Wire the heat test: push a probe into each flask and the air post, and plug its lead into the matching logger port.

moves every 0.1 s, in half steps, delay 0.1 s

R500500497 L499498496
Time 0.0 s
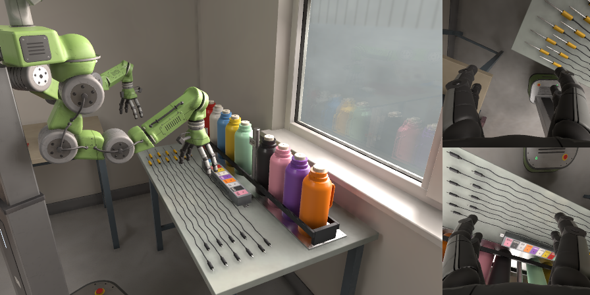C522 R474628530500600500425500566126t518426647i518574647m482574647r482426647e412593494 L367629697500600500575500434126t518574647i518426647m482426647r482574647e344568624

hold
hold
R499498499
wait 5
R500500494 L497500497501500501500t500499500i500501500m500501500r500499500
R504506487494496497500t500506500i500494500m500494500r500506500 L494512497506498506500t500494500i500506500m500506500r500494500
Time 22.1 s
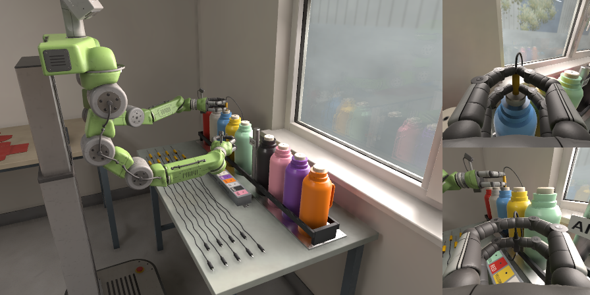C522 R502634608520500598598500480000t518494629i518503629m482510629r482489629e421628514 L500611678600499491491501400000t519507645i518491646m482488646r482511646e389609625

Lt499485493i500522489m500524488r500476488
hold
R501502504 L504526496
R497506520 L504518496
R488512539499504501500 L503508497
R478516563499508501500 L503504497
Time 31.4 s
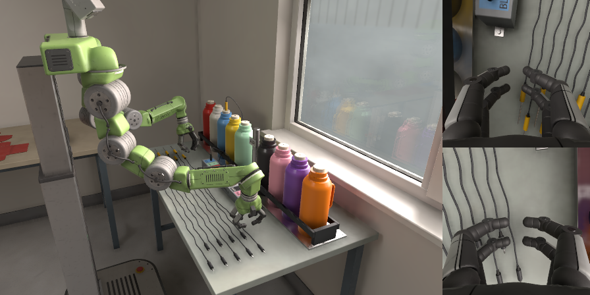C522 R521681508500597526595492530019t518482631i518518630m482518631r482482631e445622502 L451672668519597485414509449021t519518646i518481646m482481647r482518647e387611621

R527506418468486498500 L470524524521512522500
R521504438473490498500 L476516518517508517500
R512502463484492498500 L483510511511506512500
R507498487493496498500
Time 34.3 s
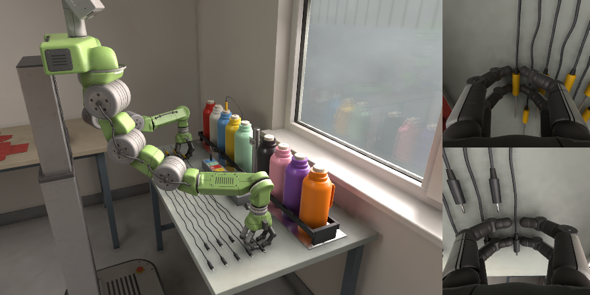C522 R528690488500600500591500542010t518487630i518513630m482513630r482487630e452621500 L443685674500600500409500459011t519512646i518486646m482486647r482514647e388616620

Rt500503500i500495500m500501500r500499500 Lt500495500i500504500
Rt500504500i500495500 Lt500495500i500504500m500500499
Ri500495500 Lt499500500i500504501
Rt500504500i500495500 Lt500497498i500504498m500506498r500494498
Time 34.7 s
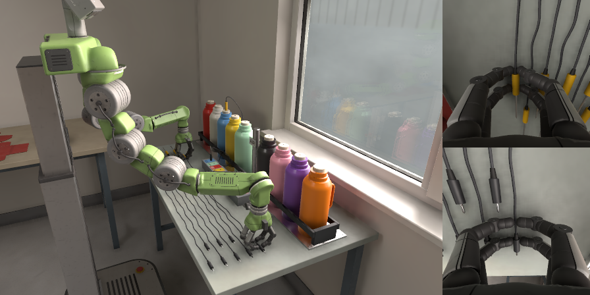C522 R528690488500600500591500542001t518491630i518507630m482513630r482487630e452621500 L443685674500600500409500459003t519508647i518489647m482486647r482514647e388616620

Rt500504500i500495500 Lt500494497i500509496m500512496r500489496
Rt500504500i500495500 Lt500492497
Rt500504497i500492496m500493497r500507497 Lt500493497i500509496r500489496
Rt500513490i500480485m500480488r500520488
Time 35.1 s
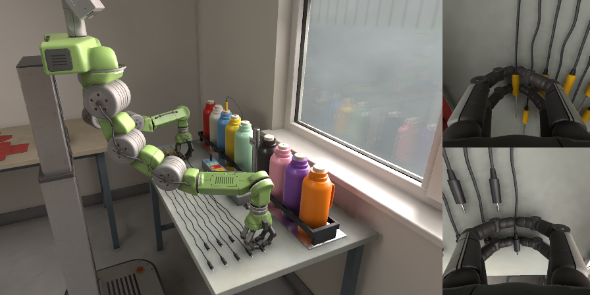C522 R528689488500600500591500542000t518492632i518506632m482513630r482486630e452621500 L443686674500600500409500459002t518507646i518490646m482487646r482512646e388616620

Rt500520482i500470472m500471476r500530476 Lm500511496
Rt500522481i500469470m500470475r500530475
hold
Rt501521483i500470472
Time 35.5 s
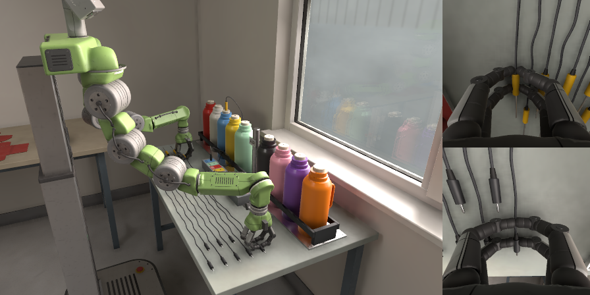C522 R528690488500600500591500542000t518494630i518505630m482510629r482489629e452621500 L443686674500600500409500459001t518507646i518490646m482487646r482512646e388616620

hold
hold
hold
R500478500 L499480499
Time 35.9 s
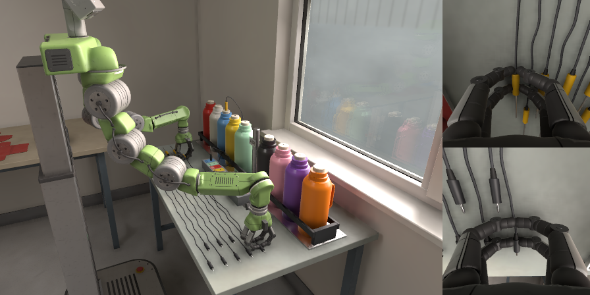C522 R528690488500600500591500542000t519494630i518504629m482510629r482489629e452621500 L443686674500600500409500459001t518507646i518490646m482487646r482512646e388616620

R499456504503500500500 L500456497499500499500
R495442527514504500500 L513434485492496491500
R489442549525508503500 L526428469482492484500
R488454562534510506500 L535438458475490480500
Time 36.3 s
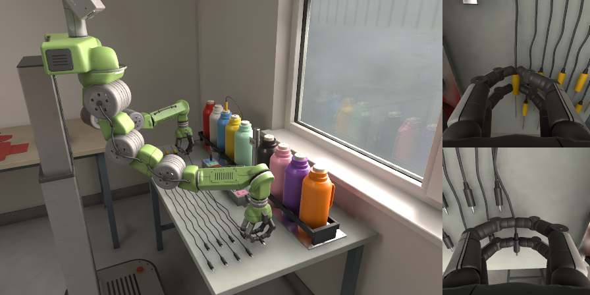C522 R528681492500600507592497540000t519494630i518504629m482510629r482489629e451620500 L445675672504600496410502457001t518507646i518490646m482487646r482512646e388613620

R489470569538510505500t499520483e503490497 L543450453472490477500
R489478572538510505500e497498497 L546460450471490475500e500488503
R489478572539510506500 L546462450471490475500e499498501
R487476570539512506500e501494499 L545462451469488474500e496496499
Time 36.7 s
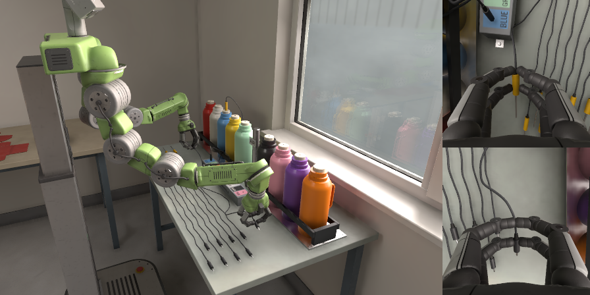C522 R525674508498595532594492532000t518494629i518504629m482510629r482489629e451618500 L455665661522595478414508449001t518507646i518490646m482487646r482512646e387608620

R486476569538512505500e492502500 L545458451471488473500e499496501
R487474568540510504500 L543456453471488473500
R489472563541510505500 L542450457472488474500
R493468559539512506500 L540446461471488475500
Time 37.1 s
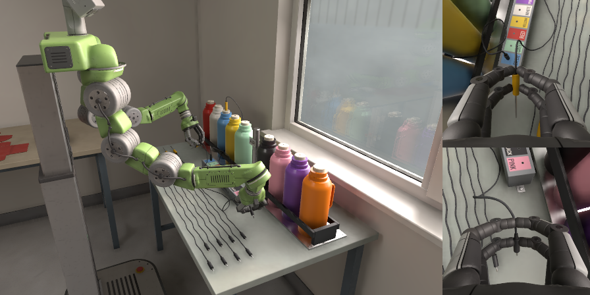C522 R523669523498582557597488521000t518494629i518504629m482510629r482489629e448617500 L466656651542583462421512440001t518507646i518490646m482487646r482512646e386608619

R495466558538512505500 L540440464469490474500
R496464554538510505500 L536436468471490473500
R495462552538510505500 L534428472472488474500
R496458548538512505500 L532420478472488474500
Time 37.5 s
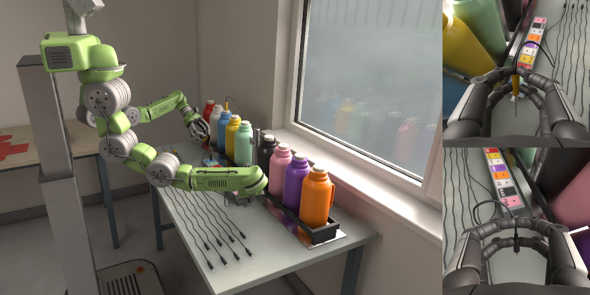C522 R522661536500563578599488510000t518494629i518504629m482510629r482489629e446618500 L475642643559564451429513431001t518507646i518490646m482487646r482512646e385606618

R498456547538512505500 L529414481471490475500
R499454542540510504500 L527408485471490475500
R501452541540510504500 L528404489472490474500
R502452540538512505500 L527404491472488474500e499506499
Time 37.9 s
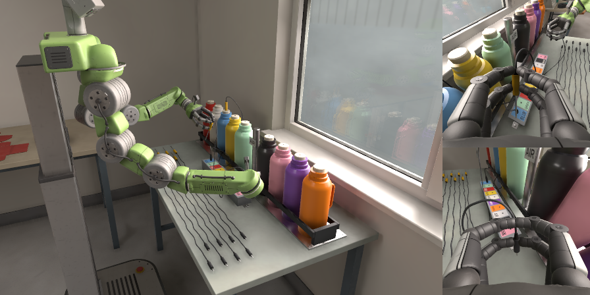C522 R522651546505539592600491498000t518494629i518504629m482510629r482489629e444619501 L483622639573541446437510423001t518507646i518490646m482487646r482512646e384605617

R502450540538512505500 L527404488472488474500e500508497
R501450538537510503500 L533406485474488475500e500504492
R502452537537510503500 L540412484476486476500
R499464531530508505500 L550424483479482478500
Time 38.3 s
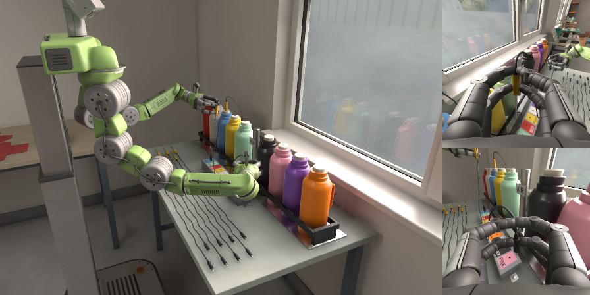C522 R524639555512513598599496488000t518494629i518504629m482510629r482489629e440622502 L490601637584516447446505416001t518507646i518490646m482487646r482512646e384605616

R500474523521506502500 L560436481483476483500
R500484511511504500500 L571456479490474487500
L577476476496472490500
L581490475500470494500
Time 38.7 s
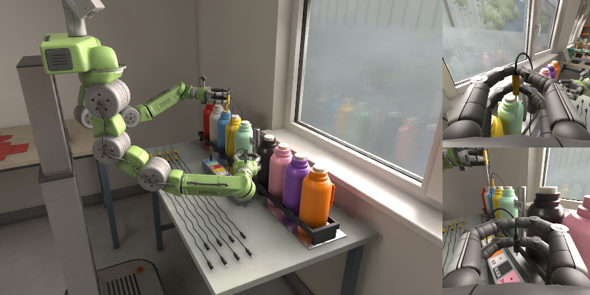C522 R524634559516500599599500484000t518494629i518504629m482510629r482489629e438624504 L505589633592501461461501408001t518507646i518490646m482487646r482512646e386606613

L580498476501470499500
L568500481501476499500
L551500487501480499500
L526502492
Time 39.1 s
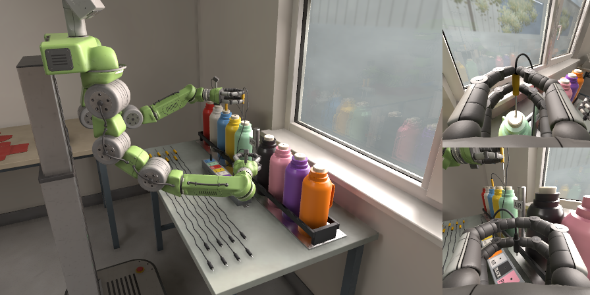C522 R524635559516500599599500484000t518494629i518504629m482510629r482489629e438624504 L521588629598499479479502402001t518507646i518490646m482487646r482512646e391605610

hold
L497500500
hold
hold
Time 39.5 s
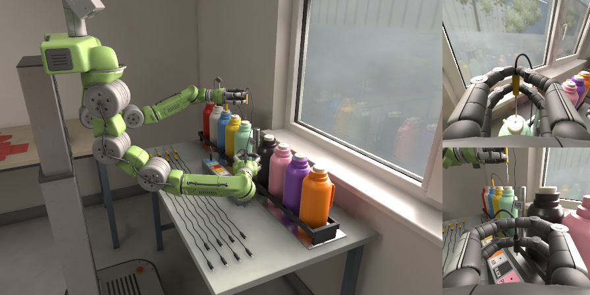C522 R524634559516500599599500484000t518494629i518504629m482510629r482489629e438624504 L524588629598499482482502402001t518507646i518490646m482487646r482512646e393605609

hold
hold
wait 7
L496498501
hold
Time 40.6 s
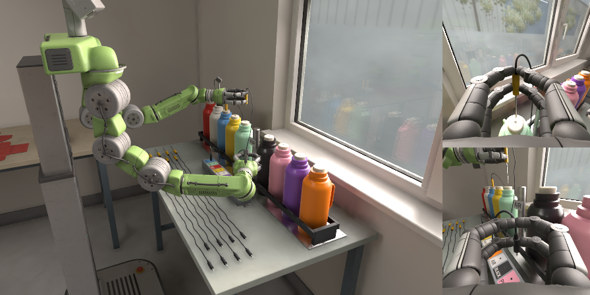C522 R524635559516500599599500484000t518494629i518504629m482510629r482489629e438624504 L524588629598500482482502402001t518507646i518490646m482487646r482512646e393605609

hold
hold
L496504501
L496510501501500501500
L496514501
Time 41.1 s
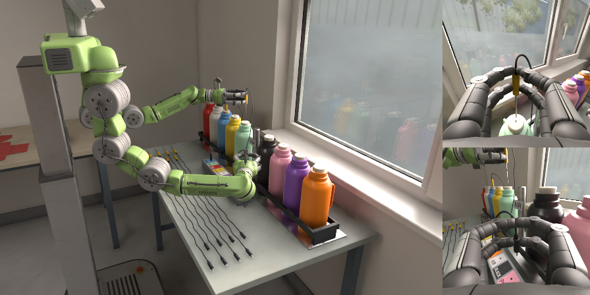C522 R524635559516500599599500484000t518494629i518504629m482510629r482489629e438624504 L523589629598500482482502402001t518507646i518490646m482487646r482512646e393605609

L496512501
L496512501
L497510500
L497506500
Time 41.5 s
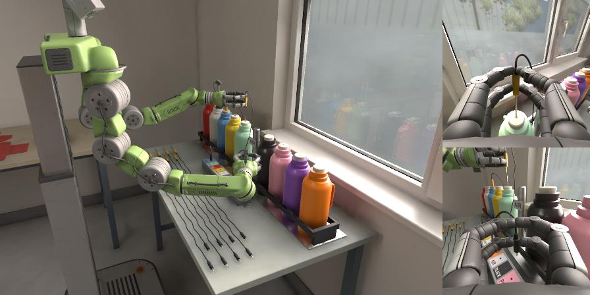C522 R524635559516500599599500484000t518494629i518504629m482510629r482489629e438624504 L523592629598500482482503402001t518507646i518490646m482487646r482512646e392606609

hold
hold
hold
L497514500t500489495i500515493m500517493r500483493
L499532499t500484492i500522488m500524488r500476488
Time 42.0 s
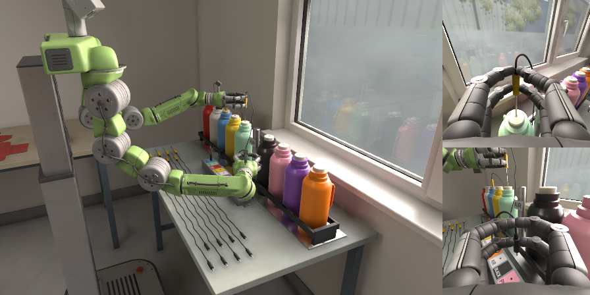C522 R524635559516500599599500484000t518494629i518504629m482510629r482489629e438624504 L523593629598500482482503402001t518507646i518490646m482487646r482512646e392607609

L500542500i500523488m500525488r500475488
L500546500
L499550501t500484492
L500560500
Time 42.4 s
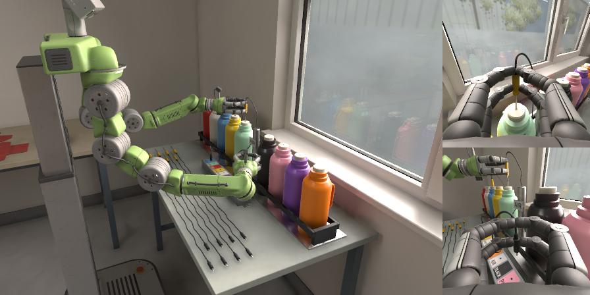C522 R524634559516500599599500484000t518494629i518504629m482510629r482489629e438624504 L523601629598500482482503402000t519506646i518491646m482488646r482511646e392610609

L500562500r500476488
L503562500500500503500t499489495i500515493m500518492r500482492
L503554500t499494497i500509496m500512495r500489495
L503552500t499495498i500506498m500509497r500491497
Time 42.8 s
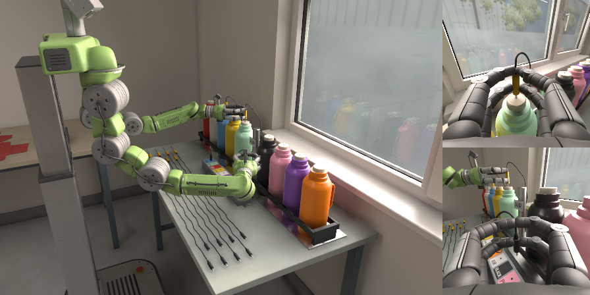C522 R524634559516500599599500484000t518494629i518504629m482510629r482489629e438624504 L523609629598498482482503402000t519506646i518491646m482488646r482512647e392614609

L503536500
hold
Lt499493497i500509497m500511496r500488496
Lt499492497i500510496m500513495r500487495
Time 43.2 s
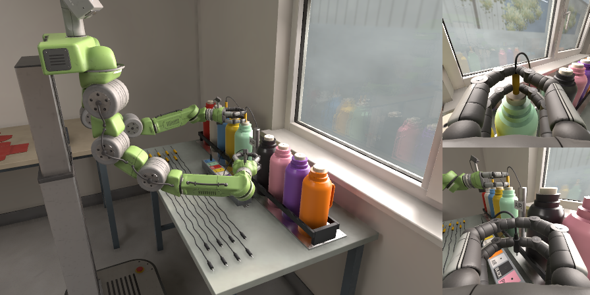C522 R523634559516500599599500484000t518494629i518504629m482510629r482489629e438624504 L523611629598498482482503402000t519507646i518491646m482488647r482512647e392615609

Lt499491496i500512495m500514494r500486494
hold
Lt499494497i500507497m500509496r500490496
hold
R497502511 L503520500
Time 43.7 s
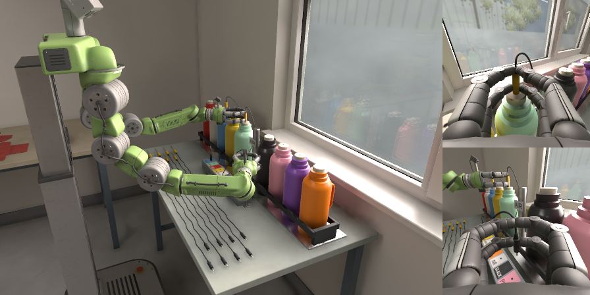C522 R523634559516500599599500484000t518494629i518504629m482510629r482489629e438624504 L523611629598498482482503402000t519507646i518491646m482488647r482512647e392616609

R490504530500502500500 L503510500
R482508553500504500500 L500504500
R472510574500504500500 L500500500i500508497m500511496r500489496
R464510587500506500500 L500498500m500510497r500490497
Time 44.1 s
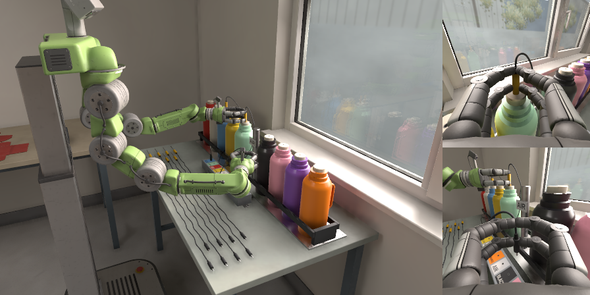C522 R521635567518500598598500482000t518494629i518504629m482510629r482489629e434625506 L523611629598499482482503402000t519507646i518491646m482488646r482512647e391615609

R460510591500506500500
R460512591500506500500 Lt500493497m500511496r500489496
R462512593500508500500e464502515 Lt500494498m500510496r500490496
R462512593500508500500e469500514
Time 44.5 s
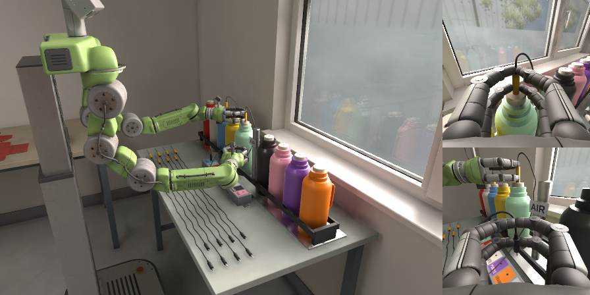C522 R513638587522501598598500478000t518494629i518504629m482510629r482489629e425628510 L523611629598500482482503402000t519507646i518491646m482488647r482512647e391615608

R460512591500506500500
R460514591500506500500
R462512593499506501500
R462512593499506501500
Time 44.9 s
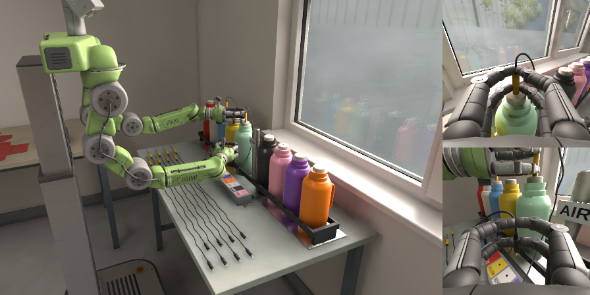C522 R505641607527501596596500473000t518494629i518504629m482510629r482489629e420628513 L523611629598500482482503402000t519507647i518491646m482488647r482512647e391614608

R463512591500506500500
R462516590500506500500
R462518587500506500500
R462530573500506500500
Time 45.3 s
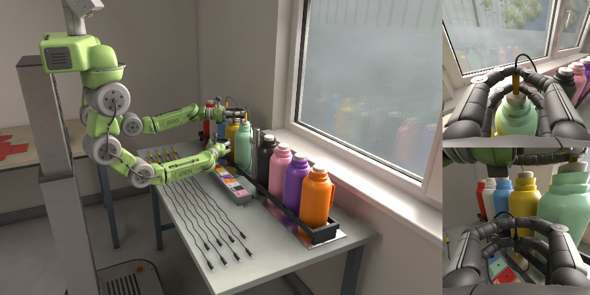C522 R497644627531501595595500469000t518494629i518504629m482510629r482489629e419629517 L523611629598500482482503402000t519507647i518491646m482488647r482512647e391614608

R462546550499504501500
R468556531
R477556514
R486552505
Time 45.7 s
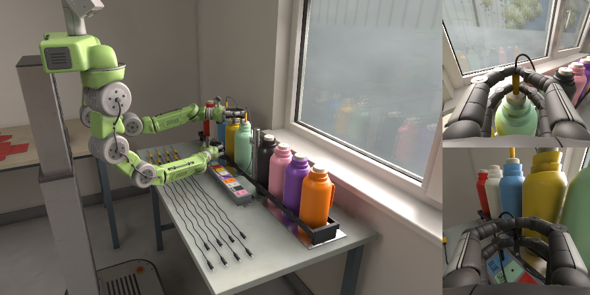C522 R490654637533502594594501467000t518494629i518504629m482510629r482489629e419632522 L523611629598500482482503402000t519507647i518491646m482488647r482512647e391614608

R490544501
R494530500
R497514500
hold
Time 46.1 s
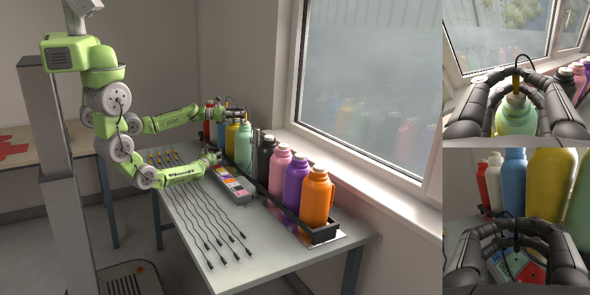C522 R488662637533502594594501467000t518494629i518504629m482510629r482489629e420635523 L523611629598500482482503402000t519507647i518491646m482488647r482512647e391614608

hold
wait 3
R500498497
hold
hold
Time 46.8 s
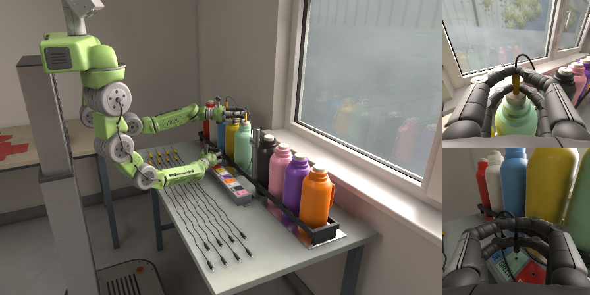C522 R488662637533502594594501467000t518494629i518504629m482510629r482489629e420635523 L523611629598500482482503402000t519507647i518491646m482488647r482512647e391614608

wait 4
R496506499
R494512497500500497500
R496516496
R497516497
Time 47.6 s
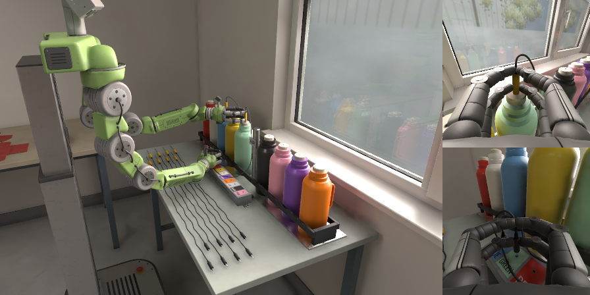C522 R487664637533502594594500467000t518494629i518504629m482510629r482489629e420635523 L523611629598500482482503402000t519507647i518491646m482488647r482512647e391614608

hold
hold
hold
R499516496
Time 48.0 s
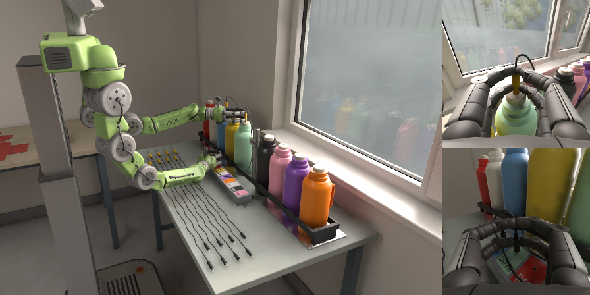C522 R487665637533501594594500467000t518494629i518504629m482510629r482489629e420635523 L523611629598500482482503402000t519507647i518491646m482488647r482512647e391614608

R497526494
R496532493
R494536491
R496528493
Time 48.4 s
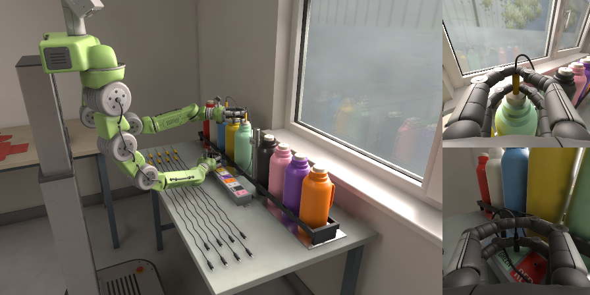C522 R487668637533500594594499467000t518494629i518504629m482510629r482489629e421635524 L523611629598500482482503402000t519507647i518491646m482488647r482512647e391614608

hold
hold
R497518494
R499508496
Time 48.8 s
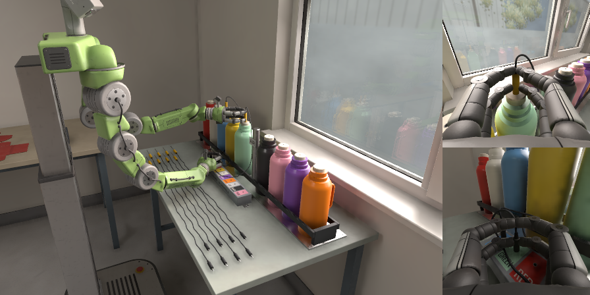C522 R487668637533500594594499467000t518494629i518504629m482510629r482489629e421635525 L523611629598500482482503402000t519507647i518491646m482488647r482512647e391614609

R497502497
R499498499
hold
hold
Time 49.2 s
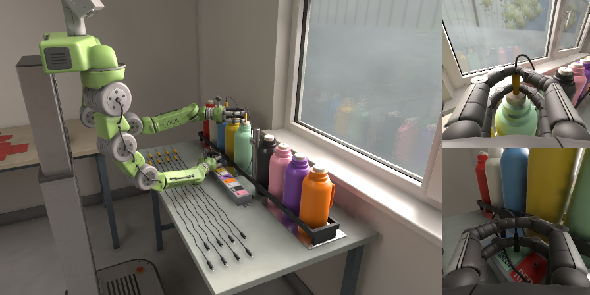C522 R487668637533502594594500467000t518494629i518504629m482510629r482489629e421636524 L523611629598500482482503402000t519507647i518491646m482488647r482512647e391614608

Rt501520484i500471473m500471476 Li500507497
Rt501514489i500479482m500477484r500523484 Lt500498498i500503498m500506497r500494497
Rt501500497i500497495m500493495r500507495 Lt500506499i500496500m500499499r500501499
Rt500490500i500512500m500506501r500495501 Lt500510500i500492501m500495500r500505500
Rt500489501i500514501m500508502r500492502 Lt500511500i500491501m500494500r500506499
Rt500489502i500514502m500509502r500492502 Lt500507501i500493501r500505500
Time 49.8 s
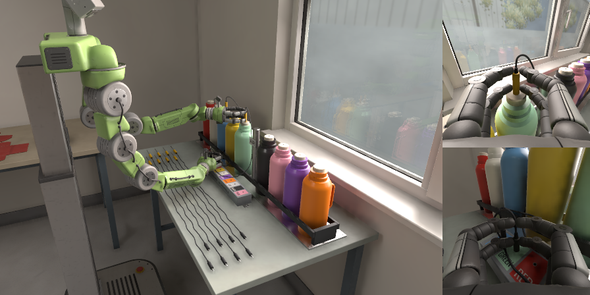C522 R487668637533502594594500467004t518488629i518509629m482512629r482487629e420636524 L523611629598500482482503402012t519514646i518486646m482485646r482515647e391614608

Rt500495501i500507501m500506501 Li500497500r500503500
Rt500499500i500501500m500502500r500499500 Li500499500m500499500r500501500
R499496496t500501500i500499500m500499500 L494498500t500499500
R493488481 L479496501
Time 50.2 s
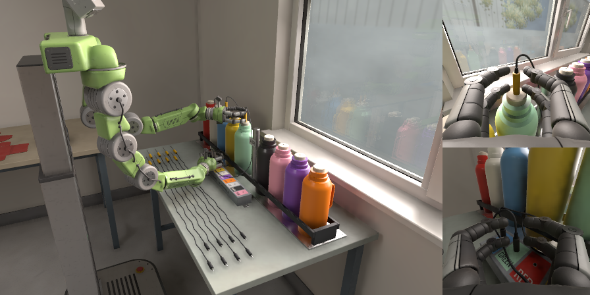C522 R487668637533502594594500467021t518481631i518519630m482519631r482481631e420636524 L523611629598500482482503402021t519519647i518482646m482482647r482519646e391614608

R488480464 L459494506
R488476445497498500500 L439492514500506500500
R494480428492496500500 L426490524500512500500
R507492415483494500500 L417492538497522500500
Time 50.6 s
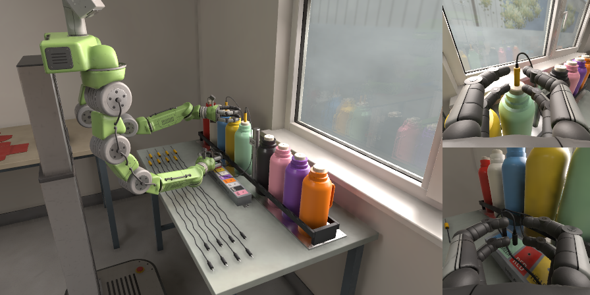C522 R486664628532504595595499468020t518482631i518518630m482518631r482482631e416636517 L513610632598500480480503402020t519518647i518482646m482482647r482519646e385615607

R519506407477492500500 L414494547499530501500
R524514404473490498500 L414504549501534504500
R526514406473490498500 L414516547506534509500
R524514404473490498500 L423534535511530514500
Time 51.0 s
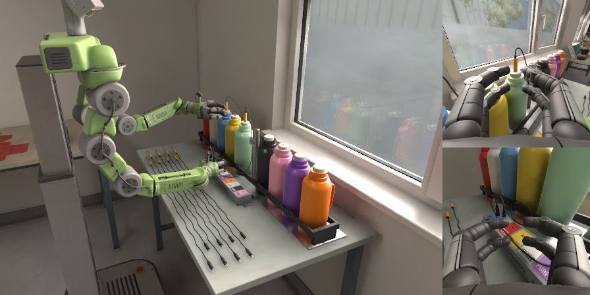C522 R489666608526520594596493475020t518482631i518518630m482518631r482482631e410633509 L495610641592503460460502408020t519518647i518482646m482482647r482519646e382615612

R523514403472490499500 L433552523518526522500
R523512403472490499500 L446564510524522524500
R524512404475490500500 L458570502526518525500
R524514404475488500500 L465574498526514525500
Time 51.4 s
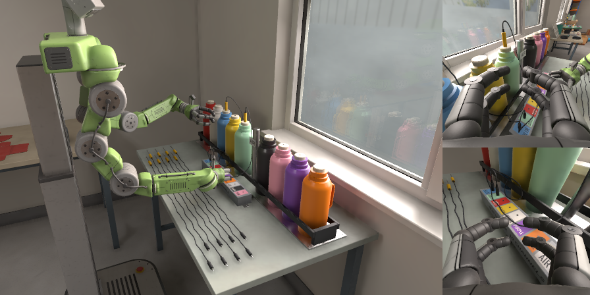C522 R495669587520539590598488483020t518482631i518518630m482518631r482482631e409631508 L481623645581523447444506417020t519518647i518482646m482482647r482519646e382613618

R524512404472488499500 L469574497528512526500
R524512404472490499500 L468574498528512526500
R526512406472488499500 L466570499528512526500
R524512404470488498500 L465566504526510525500
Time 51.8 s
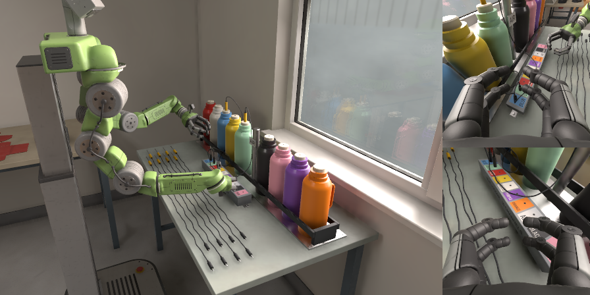C522 R500673566514556582599486493020t518482631i518518630m482518631r482482631e414629508 L474640645570547447435511425020t519518647i518482646m482482647r482519646e382613618

R524510404470488498500 L465560506528510523500
R523510406469488499500 L460556511529512525500
R523506406468486498500 L459552515528512526500
R520508406468486498500 L456550520528510526500
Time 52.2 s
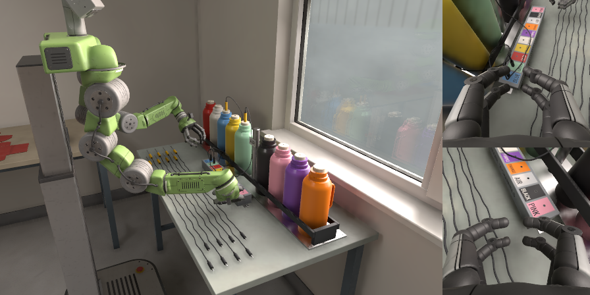C522 R505676545508572568599485505020t518482631i518518630m482518631r482482631e422627506 L465654647555569453427513433020t519518647i518482646m482482647r482519646e381614617

R520508406466486499500 L453546523528510526500
R520506406465486498500 L451540527526512525500
R520504406465486498500 L451536530528512523500
R520504406465484498500e537478489 L448534533529510525500e500506497
